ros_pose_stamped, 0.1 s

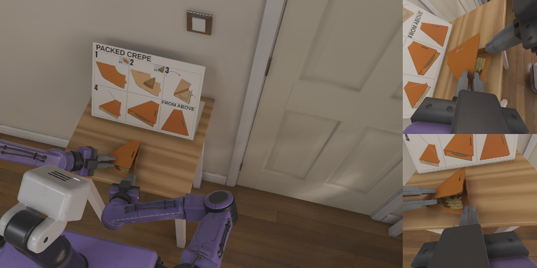R 446 45 19, 86 7 -51, 8 -100 -1, 1. L 481 133 50, 48 -62 -62, -79 0 -62, 13. Base. Camera -71 -280 1272, 52 8 -85, 21 -98 3
right_pose: {position: {x: 0.4457, y: 0.0448, z: 0.0194}, orientation: {x: -0.868, y: -0.034, z: -0.494, w: 0.024}}
right_gripper: {position: 0.0006}
left_pose: {position: {x: 0.4808, y: 0.1332, z: 0.0499}, orientation: {x: 0.556, y: -0.708, z: 0.436, w: 0.001}}
left_gripper: {position: 0.0134}
base: {forward: 0.0000, left: 0.0000, turn_left: 0.000}

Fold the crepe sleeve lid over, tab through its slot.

right_pose: {position: {x: 0.4475, y: 0.0437, z: 0.0165}, orientation: {x: -0.868, y: -0.035, z: -0.495, w: 0.022}}
right_gripper: {position: 0.0000}
left_pose: {position: {x: 0.4746, y: 0.1272, z: 0.0460}, orientation: {x: 0.537, y: -0.739, z: 0.406, w: -0.018}}
left_gripper: {position: 0.0097}
